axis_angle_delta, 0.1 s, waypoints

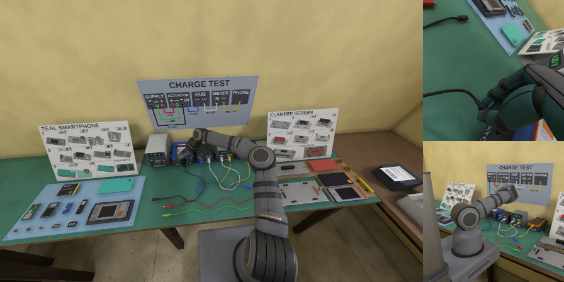R 509 251 48, 0 0 -100, -14 99 0, 6, tips 13 29 104, 18 48 106, 3 47 105. Base. Head -6 44. Camera 22 151 690, 71 -7 -70, -10 -99 0

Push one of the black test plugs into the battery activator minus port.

position: 0.8 -0.1 0.0; rotation: -0.15 0.00 -0.99 0.3; gripper: 0.0; thumb: 0.3 2.5 -1.1; index: -0.1 -1.3 -0.6; middle: 0.1 -1.1 -0.6
base: 0.1 0.0 0.0
head: 0.5 -0.1
